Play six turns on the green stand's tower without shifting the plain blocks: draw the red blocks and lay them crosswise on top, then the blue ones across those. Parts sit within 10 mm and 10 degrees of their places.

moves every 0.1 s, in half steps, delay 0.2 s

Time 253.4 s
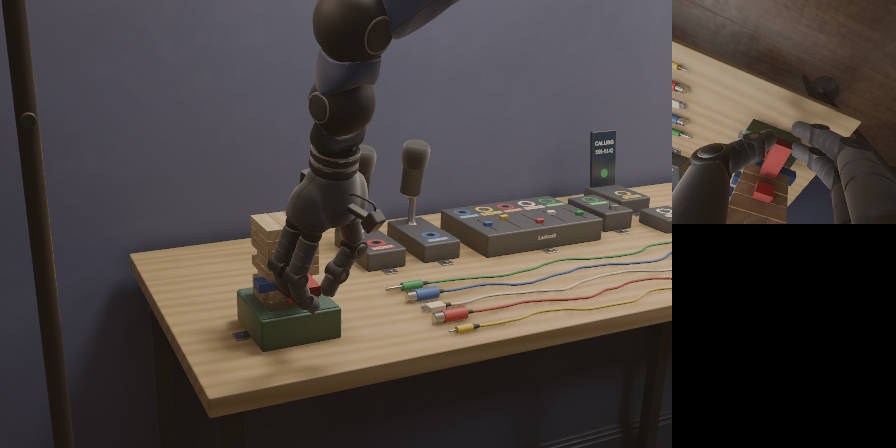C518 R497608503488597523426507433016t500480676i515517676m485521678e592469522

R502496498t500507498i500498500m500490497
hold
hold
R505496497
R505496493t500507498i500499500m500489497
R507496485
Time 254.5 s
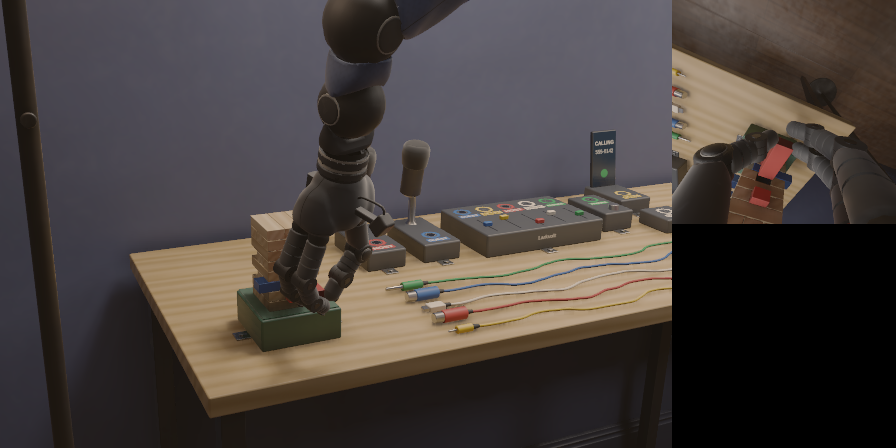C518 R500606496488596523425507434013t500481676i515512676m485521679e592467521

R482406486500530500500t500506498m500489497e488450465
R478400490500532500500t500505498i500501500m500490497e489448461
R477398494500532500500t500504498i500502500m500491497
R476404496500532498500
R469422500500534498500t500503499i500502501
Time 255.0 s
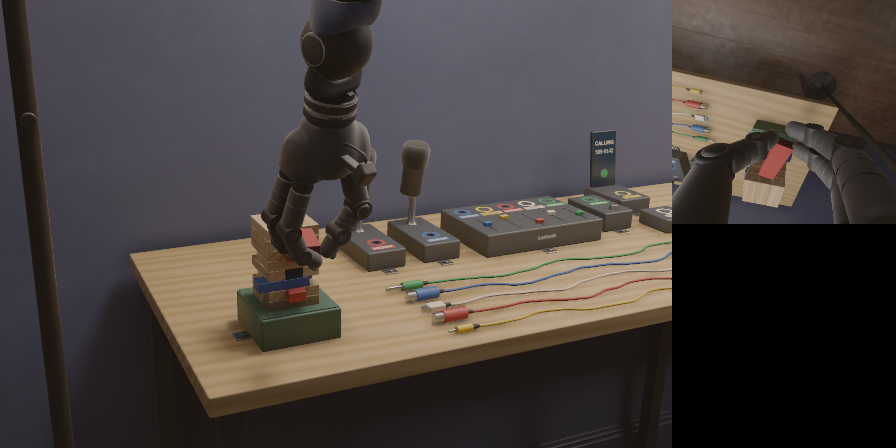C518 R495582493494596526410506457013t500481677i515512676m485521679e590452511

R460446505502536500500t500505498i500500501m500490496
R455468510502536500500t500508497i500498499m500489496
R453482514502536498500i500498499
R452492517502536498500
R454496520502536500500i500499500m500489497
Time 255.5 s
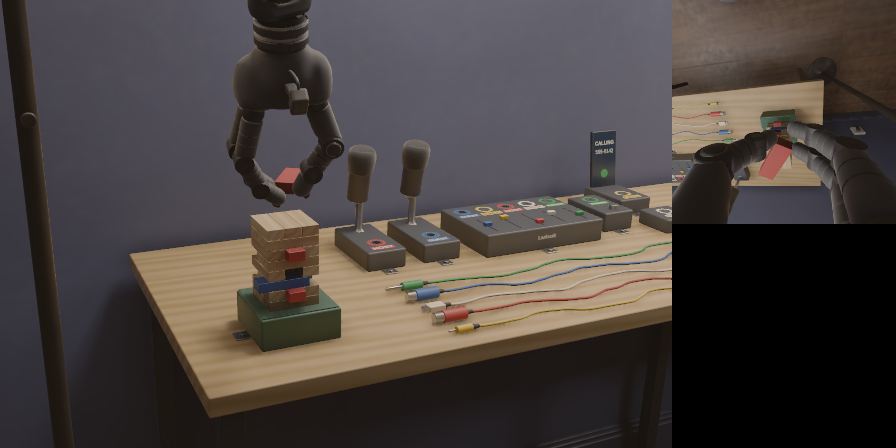C518 R485569494503596527401507486013t500481676i515512676m485520678e578445499

R459498523500536502500
R465498526500536500500e445506465
R470498529502536500500e445496455
R474496530502536500500e451508468
R481496535502536500500
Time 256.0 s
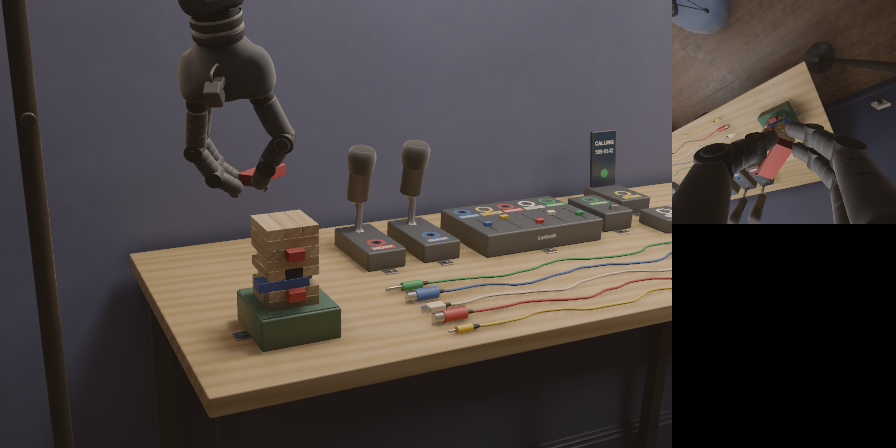C518 R472569502514596524403508525012t500481676i515511676m485521679e563445489

R488498543502536500500t500506498i500501500
R494500544502536500500
R498500542502536500500e465522489
R500498543502536500500e465514479
R502494541502534500500m500489496e468518486
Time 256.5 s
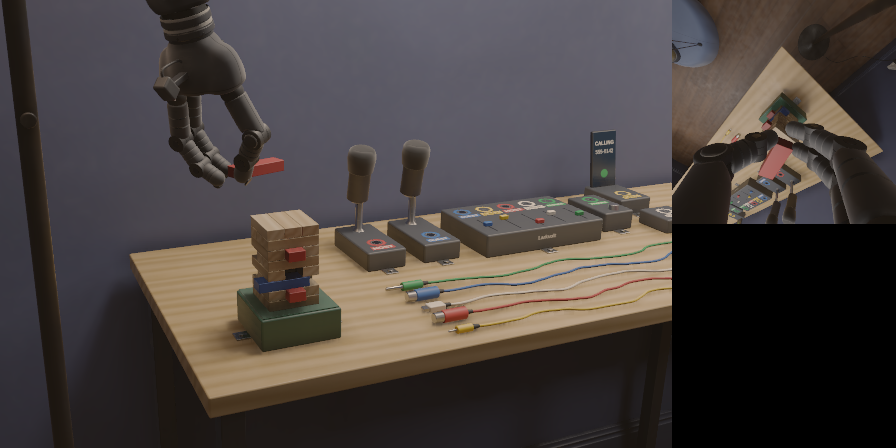C518 R468569513521596519416508554013t500481676i515512676m485521679e555450487

R504496533502526500500e472524497
R504498523500516500500
R504498511500508500500
hold
hold
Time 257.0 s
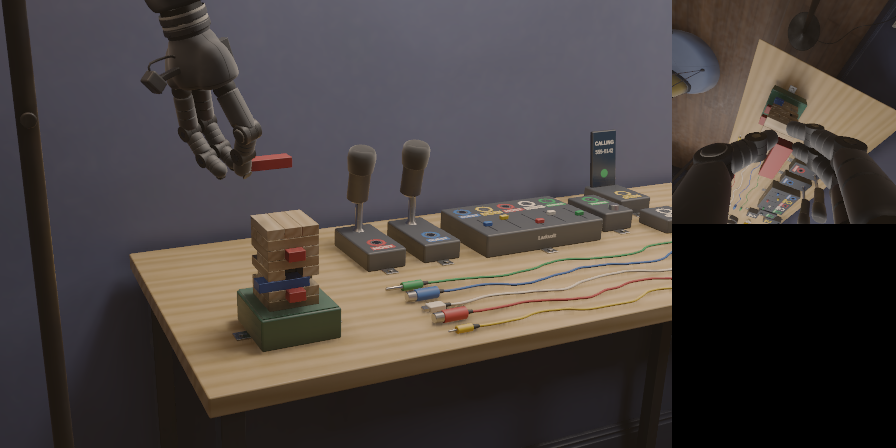C518 R468569522526596514432508573013t500481676i515512676m485520679e551453486

hold
hold
hold
hold
R504504499
R506514499502502500500
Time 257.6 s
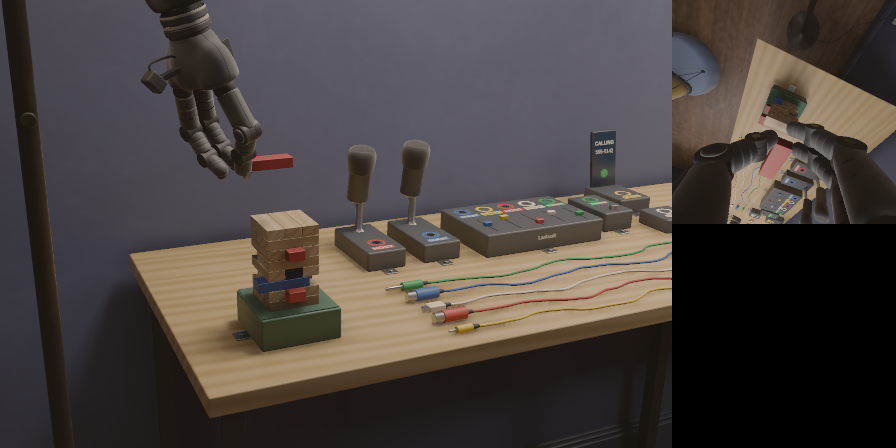C518 R468569522526596514432507573013t500481676i515512676m485520679e551453486

R508532500502502502500
R510546500
R512550502502502502500
R512548502
R510538500502500502500
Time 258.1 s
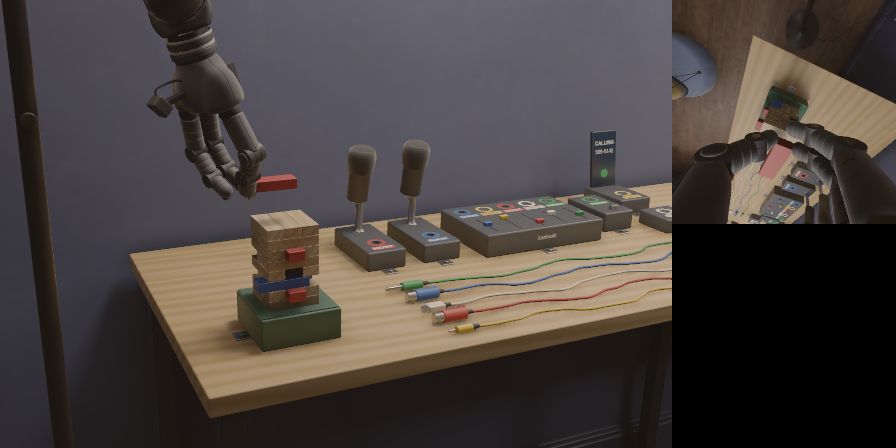C518 R470580523525596515433506574013t500481676i515512676m485520679e552458491

R506530499
R505520497
R503512496t500505499m500491497
R502504498t500502499m500497499
Rt500499500i500501500m500501500
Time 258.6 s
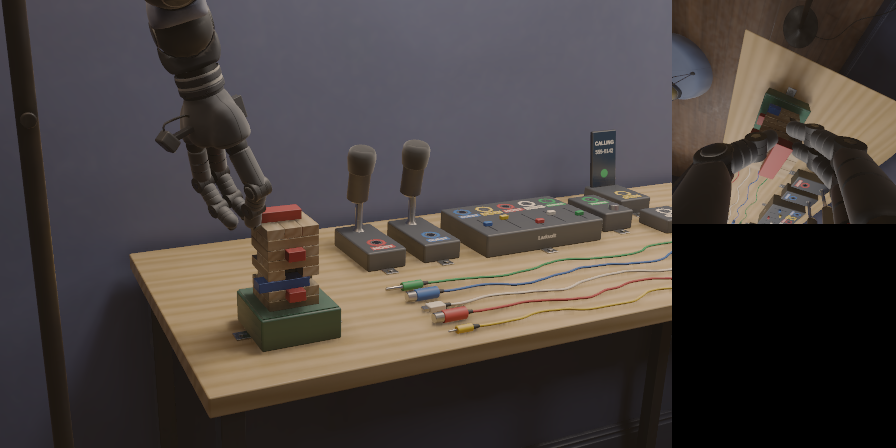C518 R471588523524596516433505574013t500480677i515512676m485520679e553462494

Rt500498500i500502500m500502500
Rt500497500i500504500m500503500
Rt500496500i500505500m500504500
Rt500495500i500508502
R503496496t500497500i500508502m500501500
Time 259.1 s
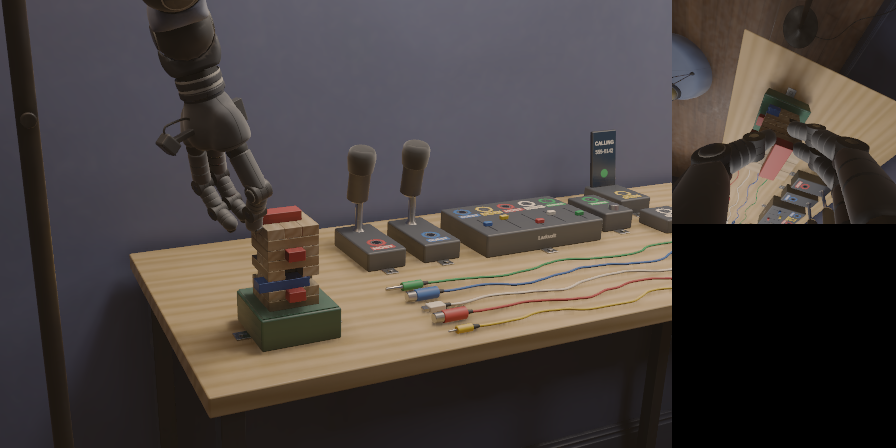C518 R471589523524596516433505574021t500476677i515516676m485525679e553462494

Rm500500499
Ri500504501m500499499
hold
R497494495
R491492492i500501500
R485490483500502500500
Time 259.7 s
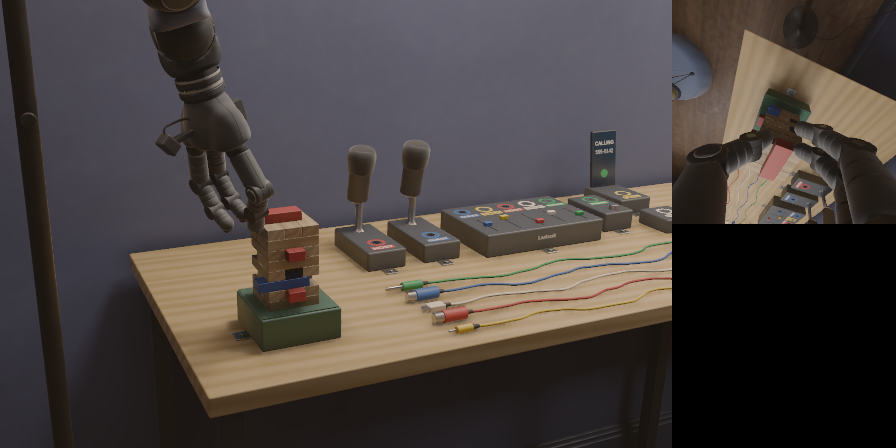C518 R471589523524596516433505574027t500474677i515524678m485525678e552462494

R482488474498506500500
R493490472496508497500
R507494473496508497500
R514496480498506498500
R516496491498504498500
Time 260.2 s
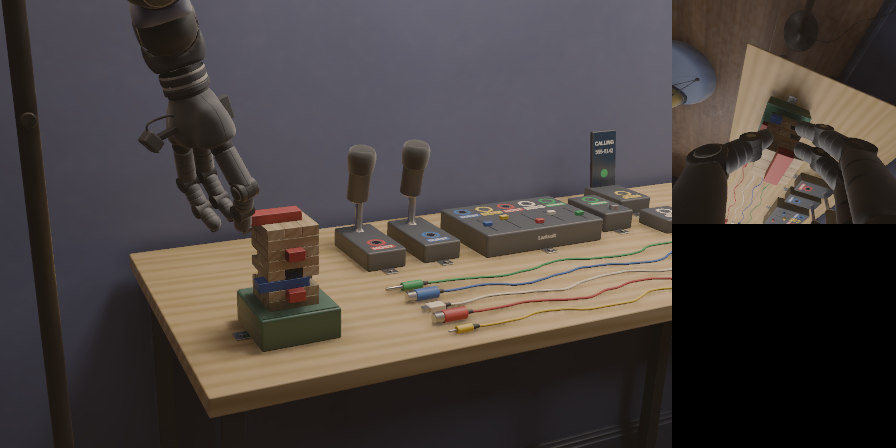C518 R468587517526596512437507578028t500474677i515524678m485525678e549462491

R516496499
R518496503
R519496506
R521496506
R519496506
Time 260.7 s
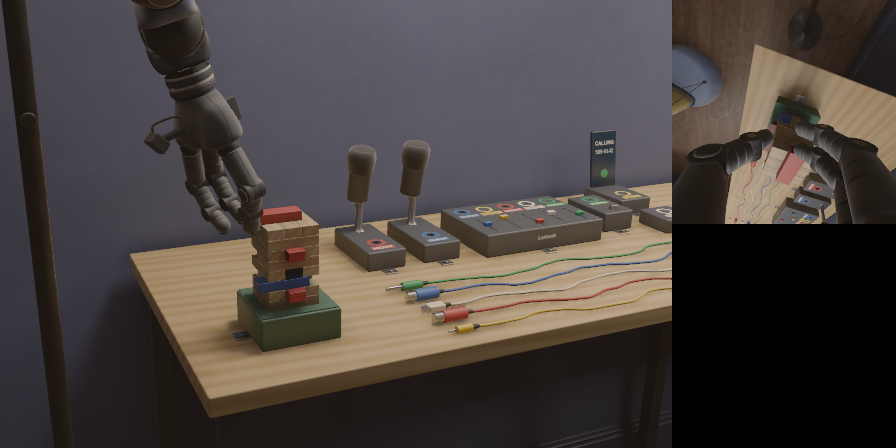C518 R471587516528595511439508579028t500474677i515524678m485525678e551462493

R516496503
R510496500
hold
hold
R495494495
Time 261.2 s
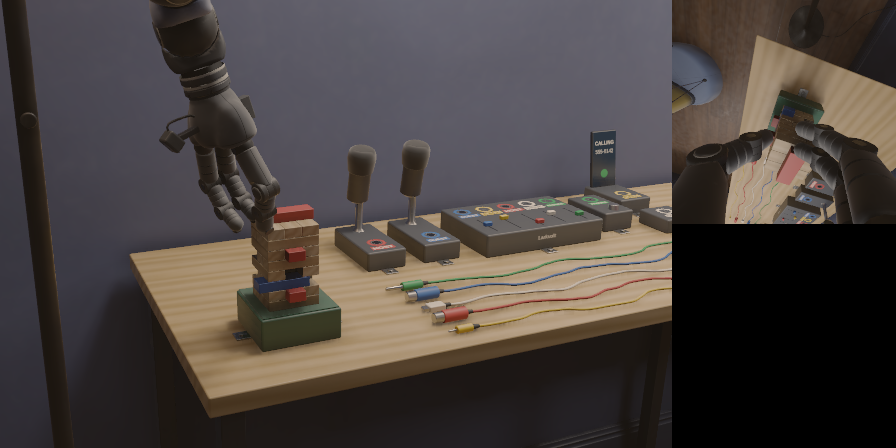C518 R475587518528595511439508579028t500474677i515524678m485525678e554461495

R487496493500500502500
R482508488
R480526486500498502500
R486548489497498504500
R494562497497498506500
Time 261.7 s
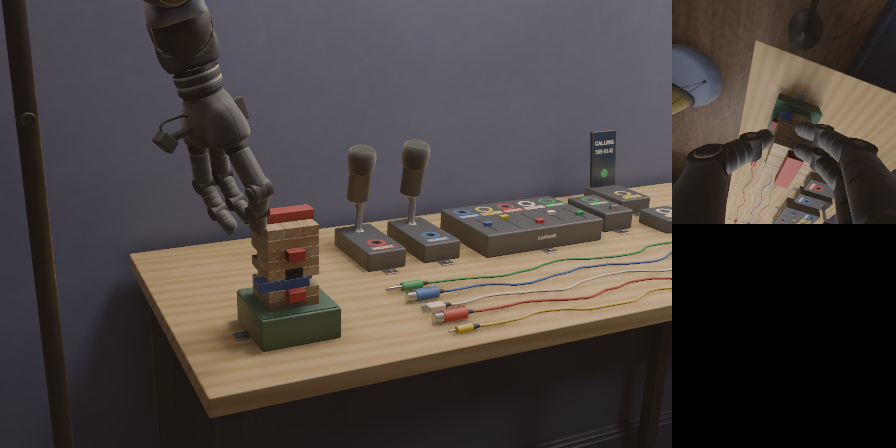C518 R471589516527596511439508578028t500474677i515524678m485525678e550463493

R504562503e489538516
R506552501
R506534499
R506518499
R504508501
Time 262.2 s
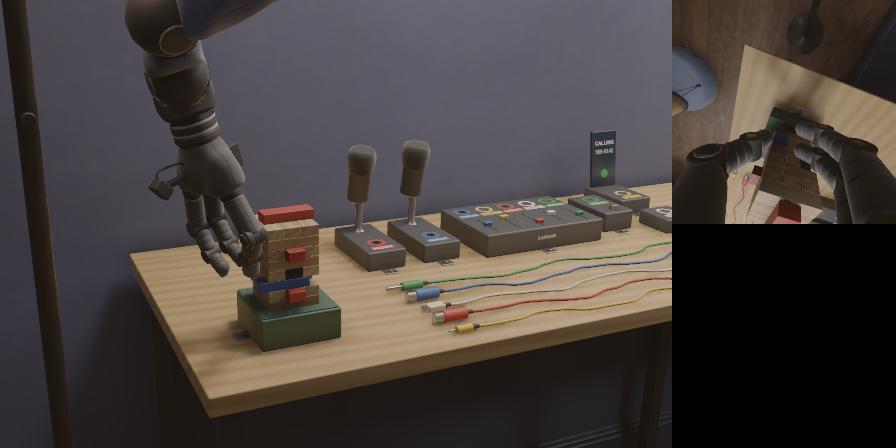C518 R470606516525596510437508578028t500474677i515524678m485525678e549471497

hold
R502496498
hold
hold
hold
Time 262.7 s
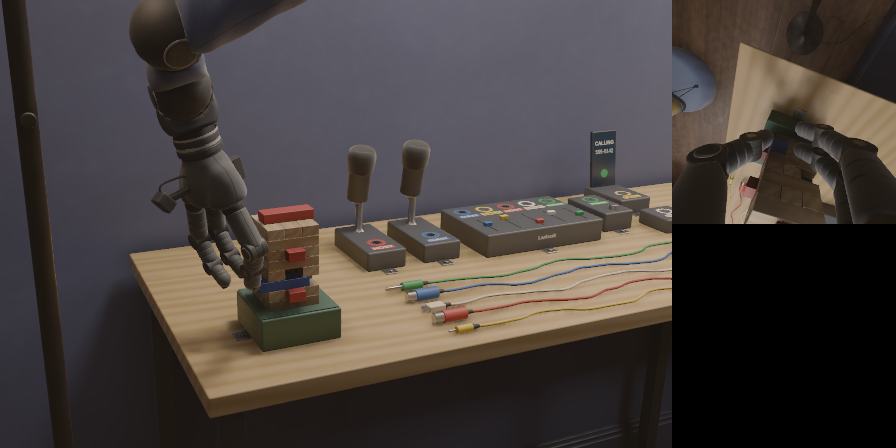C518 R470607516524596510437508578028t500474677i515524678m485525678e549472498

R506500499
R510504500
R514508501
R516510501
R516508503t500501500i500499500
R512504502t500502500i500498500m500498500
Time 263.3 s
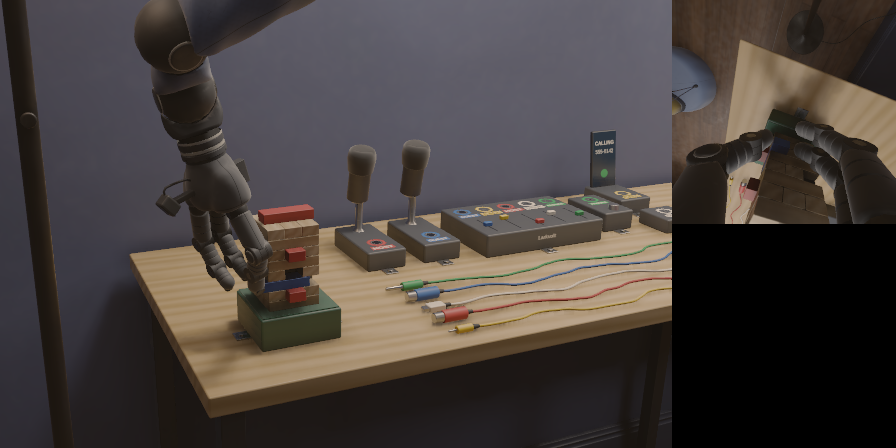C518 R473609517524596510437508578028t500474677i515524678m485525678e550473500

Rt500501500i500499500m500499500
R504496499t500501500
Rt500501500i500499500
hold
Rt500505500i500495500m500495500
Rt500505500
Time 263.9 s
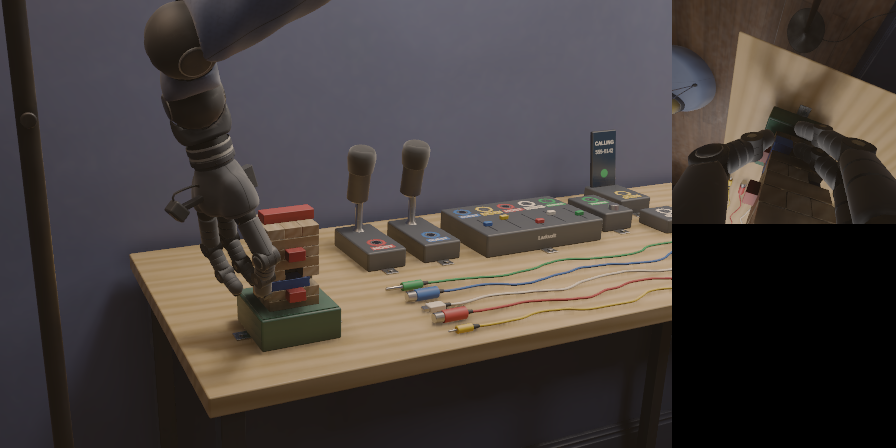C518 R474610517524596510437508578024t500476677i515523678m485524678e551473501

Ri500495500
Rt500501500i500500499m500500499
Ri500501500
R502498498500498500500t500500499
R502500498498496500500m500499500
R503500496498496500500
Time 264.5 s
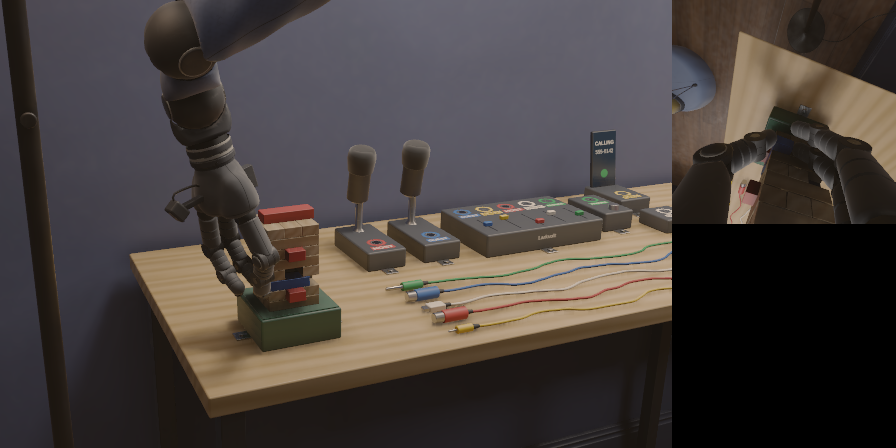C518 R474610517524596510437508577019t500479677i515519678m485522678e551473501

hold
R502496498
hold
hold
R500496498
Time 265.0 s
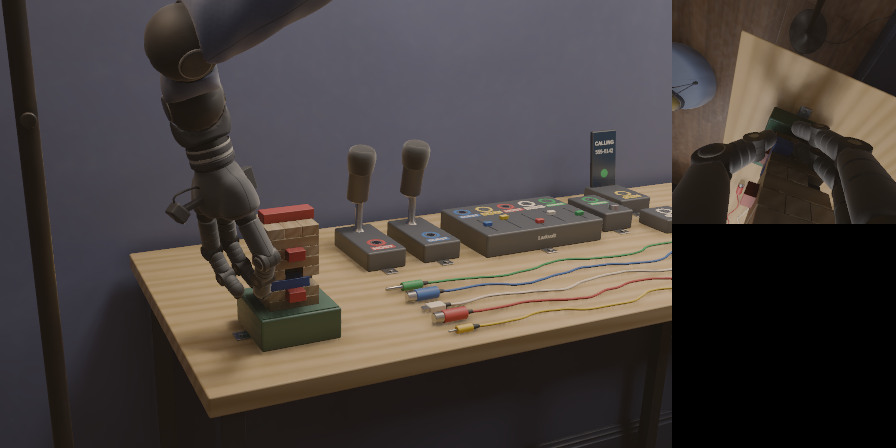C518 R474611517525596509436509576019t500479676i515519678m485522678e551473501

R497496495
R491496492
R487496492
R481496490
R476496487
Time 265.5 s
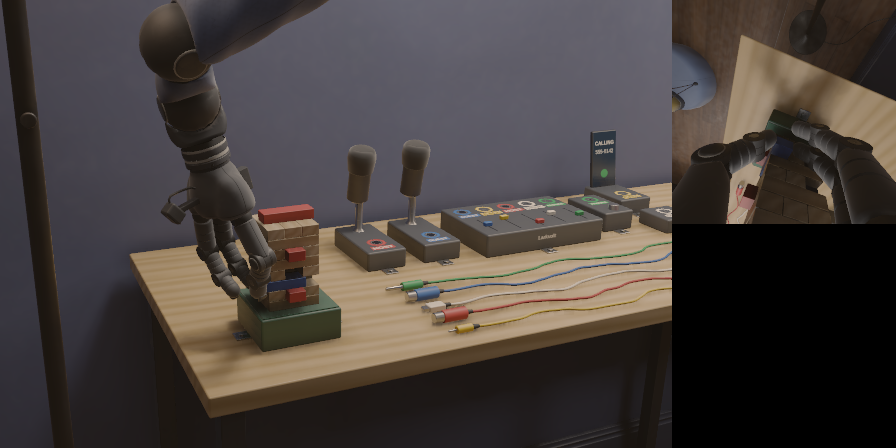C518 R472611516525596509436509576019t500479676i515519678m485522678e549473499

R474496485
R476498487
R485496491
Rt500499500i500501500m500501500
Rt500497500i500503500m500503500
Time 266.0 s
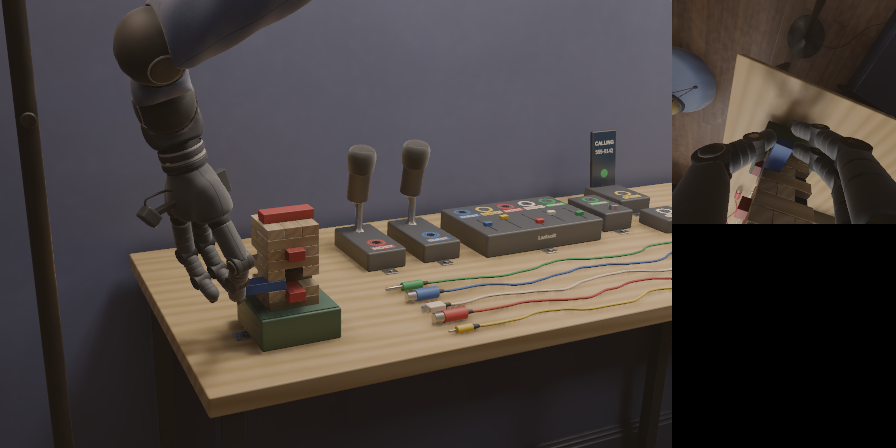C518 R465611514525596510436509576019t500479676i515519678m485522678e543475494

Rt500496500i500504500m500504500
Ri500504500m500502500
hold
hold
Ri500501500
hold
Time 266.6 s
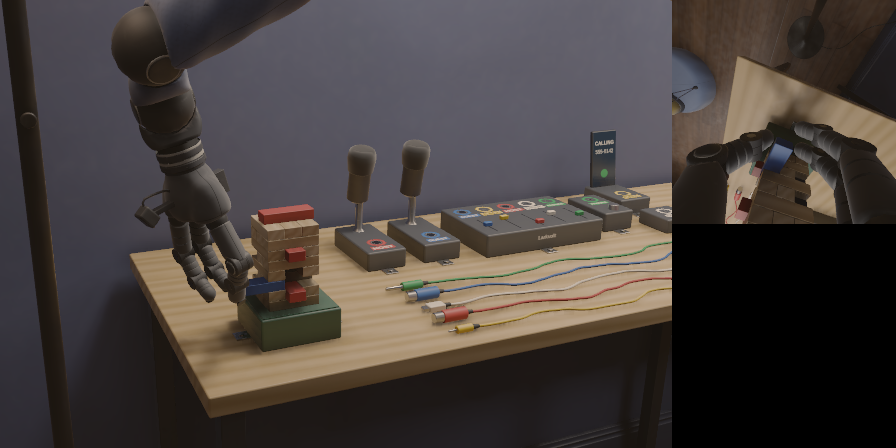C518 R465611514525596510436509576028t500475676i515524678m485525678e543475495

hold
R493494495500496500500
R486492489500488500500
R484490479502478502500
R489490473502472502500
R510490469500466500500
R530496469500464500500
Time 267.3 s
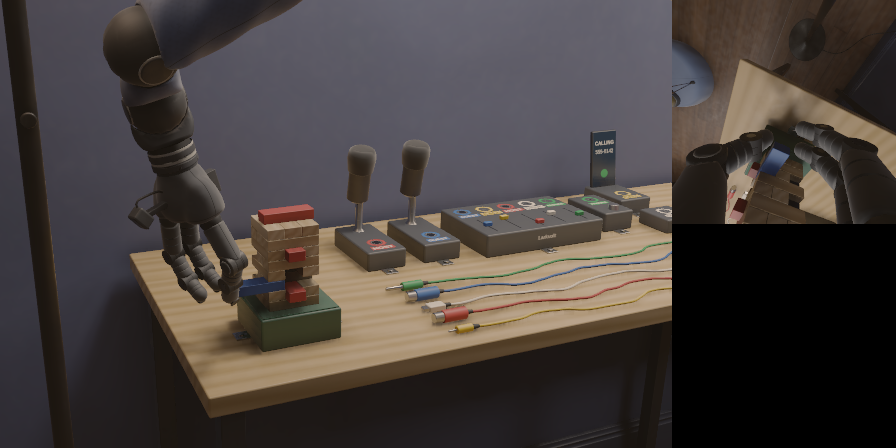C518 R461610510522597513425508565028t500475676i515524678m485525678e541472491

R539498475502464502500
R541496479502464502500
R538496481500462500500
R537496485500462500500e521480506
R536498491500464500500
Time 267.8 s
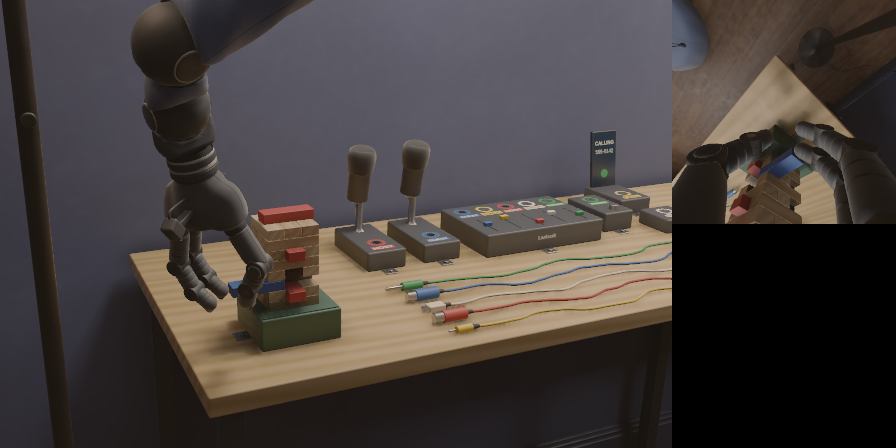C518 R470610504515597521406507535028t500475676i515524678m485525678e550465494

R536496494500464500500
R535498498500464500500
R534496502500464500500
R534496504500464500500
R533498506500462500500
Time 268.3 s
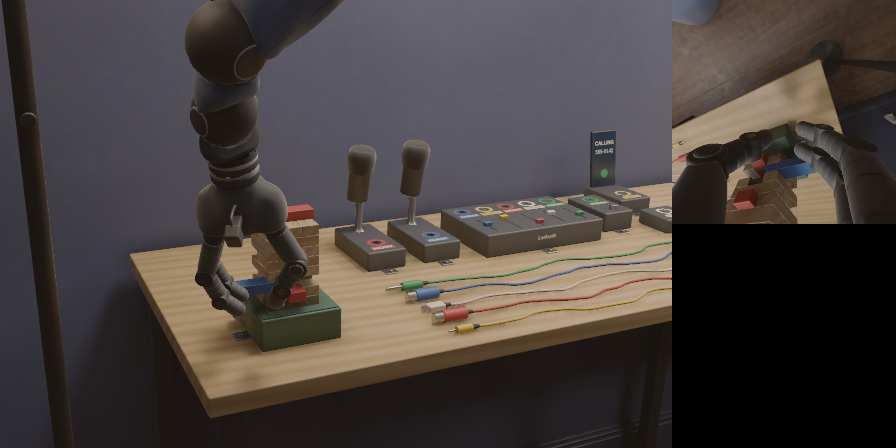C518 R479610503508596525400507503028t500475676i515524678m485525678e559459498

R531498510500462500500
R530496512500464500500e533494518
R530496514500464500500e534494516
R525496517500464500500e537498521
R525498521500464500500e536502523
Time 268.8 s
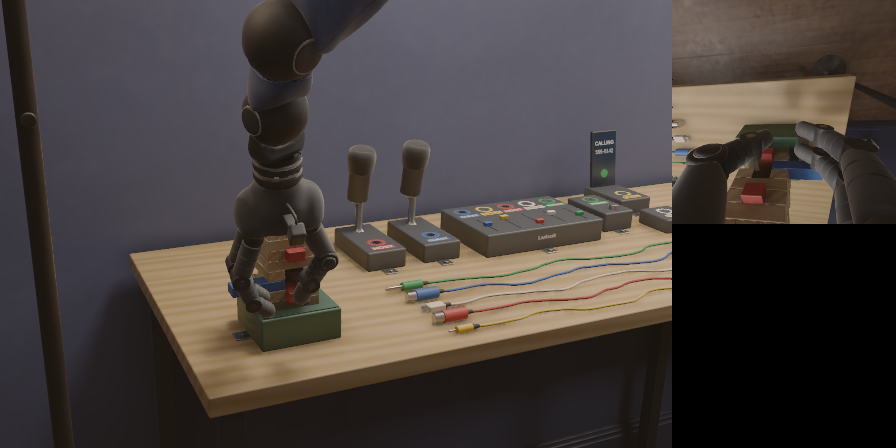C518 R487610506499597526406508468028t500475676i515524678m485525678e571455503

R523498521500464500500
R519498518500470500500
R514498513500480500500
R507496505502490500500
hold
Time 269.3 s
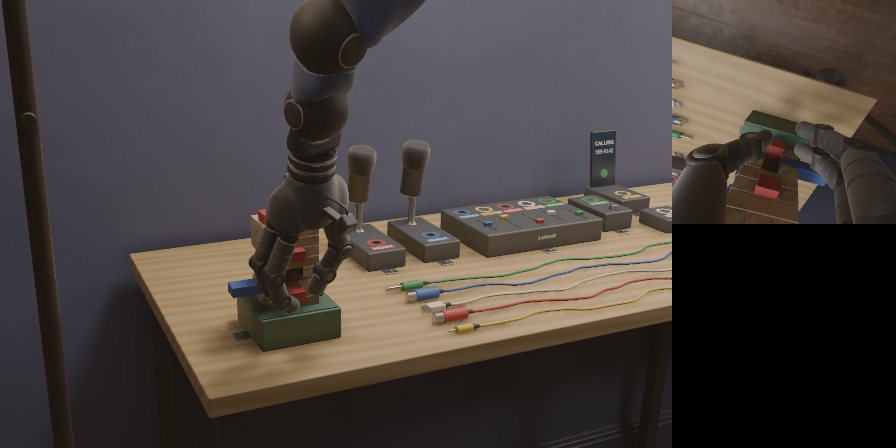C518 R492611511491597524421508440028t500475676i515524678m485525678e581454508

hold
hold
hold
R502498500
R500502502
R499506508
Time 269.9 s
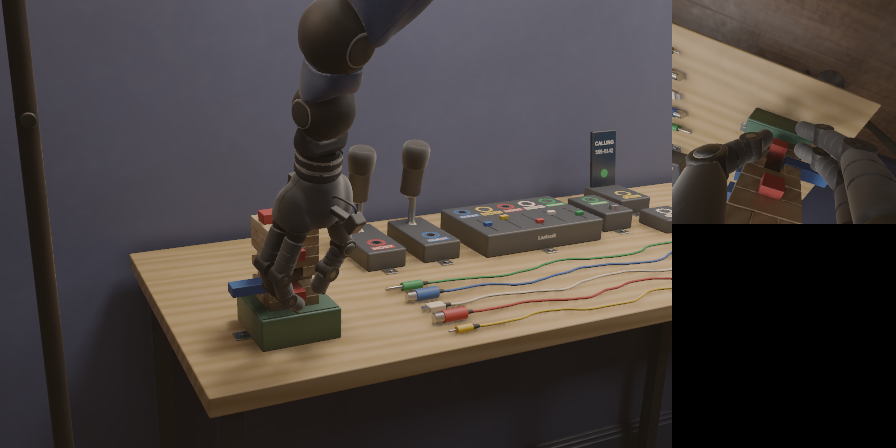C518 R493611512491596524422508438028t500475676i515524678m485525678e581454508

R498508510
R500510512
R500508510
R499504508i500499500m500499500
R499500504t500501500i500498500m500497500
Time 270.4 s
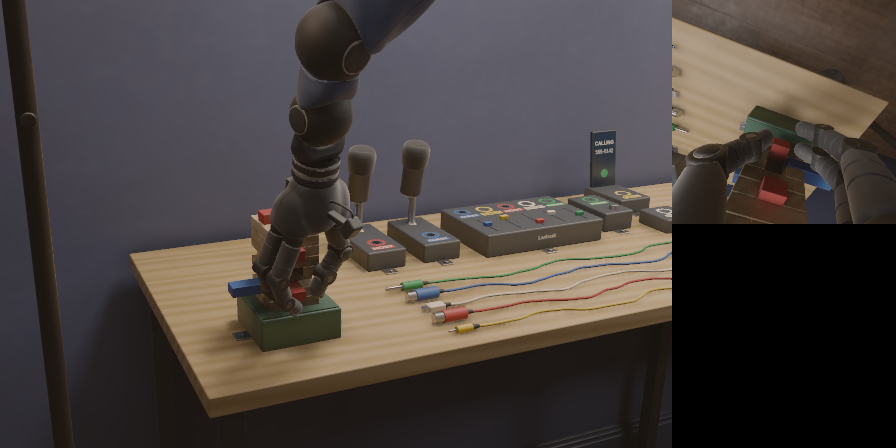C518 R492614515491597524422508438028t500475676i515524678m485525678e580457509

Ri500499500m500499500
R502496498
Rt500504500i500495500m500495500
hold
Rt500504500i500495500m500495500
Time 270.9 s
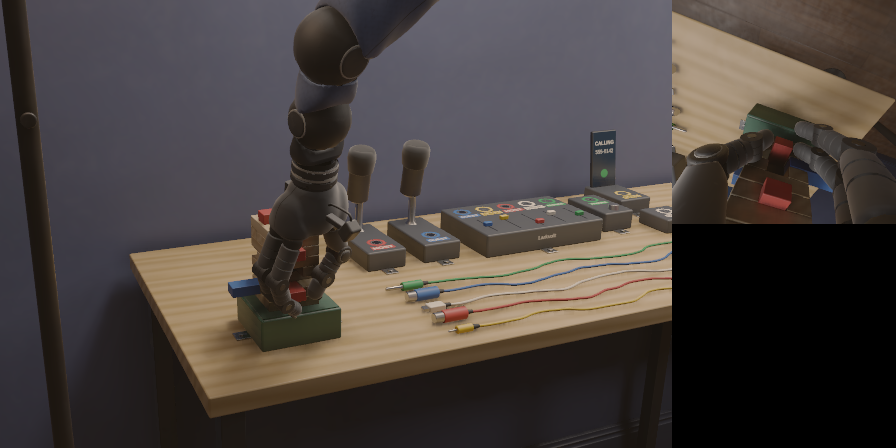C518 R491614516491596525422508438022t500477676i515521678m485522678e580457510

Rt500500501i500499500m500499500
R502498498500498500500t500499500i500501500m500499499
R502500498500496500500
R502500498500496500500t500501499
hold
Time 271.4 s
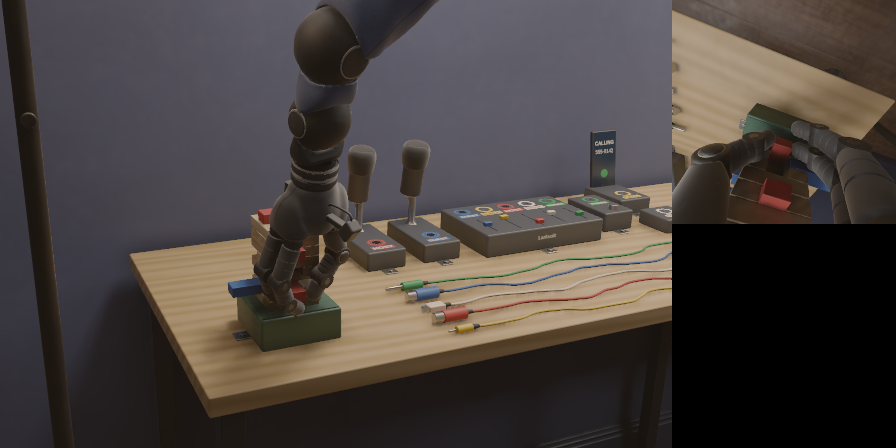C518 R491615516490597524423508436020t500477677i515519678m485520678e580457510

R500496498500498500500t500501500
hold
R502496498
R503496496
R503496494
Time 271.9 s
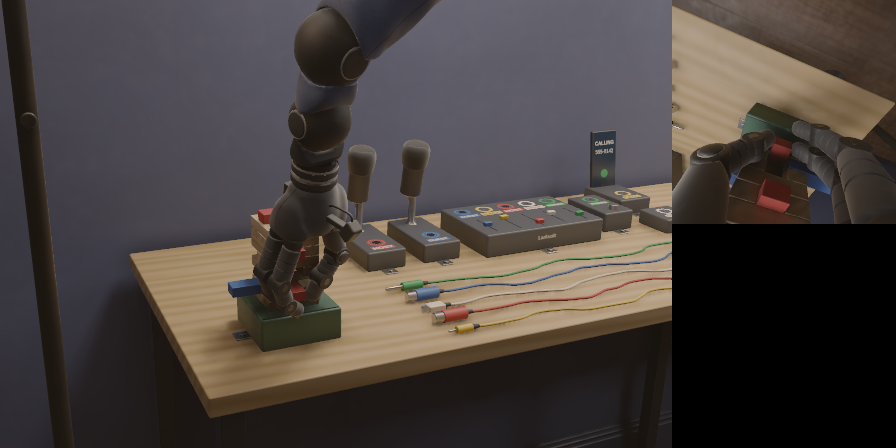C518 R491615516490597524424508435020t500477677i515520678m485521678e580457510

R506496491
R509496485
R510496479e493500497
R511496474
R514496470
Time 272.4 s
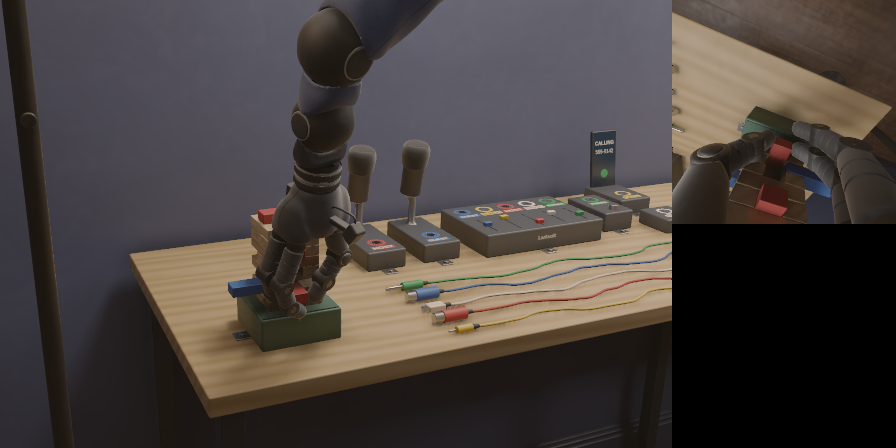C518 R493615513490597524424508435020t500477677i515520678m485521678e580456509

R514496470
R514496470
R513496472
R513496476
R510498481
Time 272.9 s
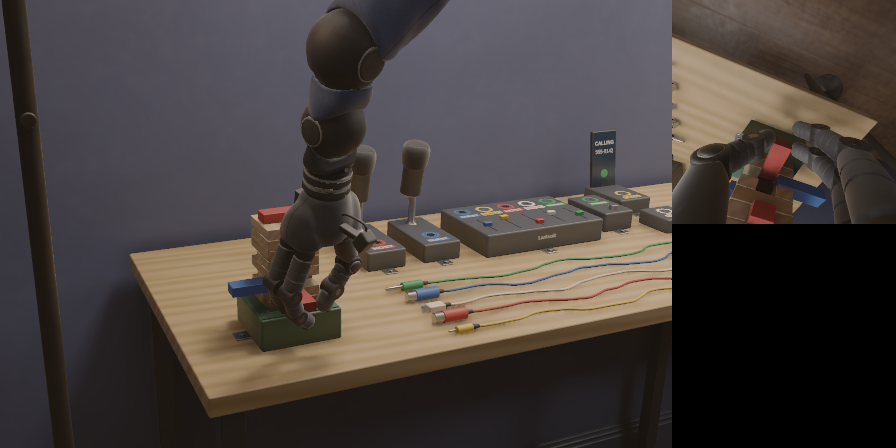C518 R496615505490596524424508435020t500477677i515520678m485521678e580455508

R506496489
R503496494
hold
hold
hold
R502496498500498502500t500503499i500498499m500497499
